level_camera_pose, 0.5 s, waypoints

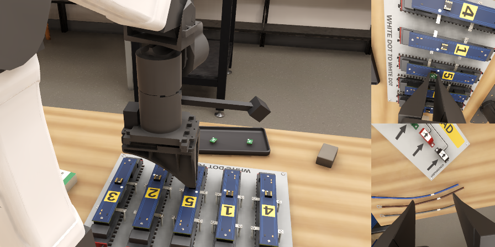R 502 318 483, -2 100 -2, -98 -2 18, 75. L 15 374 453, 1 100 -2, -16 -1 -99, 14. Camera 436, 1 53 85, 100 -1 0
R626579371498600498402498518075 L504594363501600498484499401014

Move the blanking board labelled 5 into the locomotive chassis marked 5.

L504594363502600498484498401004
